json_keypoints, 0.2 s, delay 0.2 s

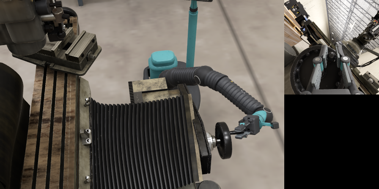R 810 152 966, 58 -68 44, -61 0 80, 17. Camera 1580 -247 2106, -67 4 -74, 11 99 -5
{"arm": {"points": [740.0, 234.2, 913.2, 821.0, 152.2, 951.4, 798.5, 152.1, 981.0]}}

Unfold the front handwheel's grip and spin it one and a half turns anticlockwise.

{"arm": {"points": [787.2, 231.7, 891.0, 867.5, 151.7, 933.4, 848.3, 151.7, 958.2]}}
